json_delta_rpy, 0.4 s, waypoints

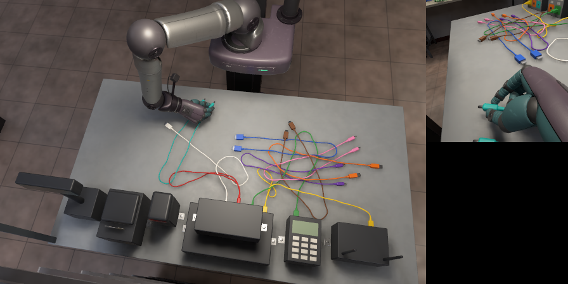R 215 -103 831, -58 42 -70, 55 83 5, 0, tips 17 36 124, 16 58 126, 6 44 68, -10 40 60, -21 40 55. Base. Camera 834 95 1950, -38 -13 -91, -17 98 -7

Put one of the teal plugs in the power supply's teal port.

{"arm": {"position": {"x": 0.0, "y": 0.9, "z": 28.4}, "rotation": {"roll": 0.1, "pitch": 0.1, "yaw": 0.0}, "thumb": {"thumb_x": -0.6, "thumb_y": 10.5, "thumb_z": -3.2}, "index": {"index_x": 1.6, "index_y": -10.8, "index_z": -3.4}, "middle": {"middle_x": 0.1, "middle_y": 0.1, "middle_z": -4.8}, "ring": {"ring_x": 0.0, "ring_y": 1.0, "ring_z": -3.0}, "little": {"little_x": -0.3, "little_y": 1.8, "little_z": -3.3}}}
